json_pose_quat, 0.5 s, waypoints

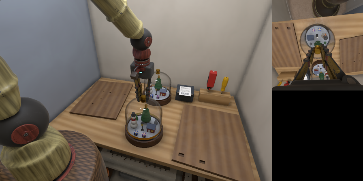R 421 -239 246, 8 0 -100, 11 99 0, 24. Base. Camera -164 -379 668, 81 24 -54, 27 -96 -3
{"arm": {"position": [0.421, -0.239, 0.246], "rotation": [0.040, 0.057, 0.998, 0.000], "gripper": 0.024}, "base": [0.000, 0.000, 0.000]}

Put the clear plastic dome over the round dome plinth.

{"arm": {"position": [0.420, -0.238, 0.244], "gripper": 0.015}}
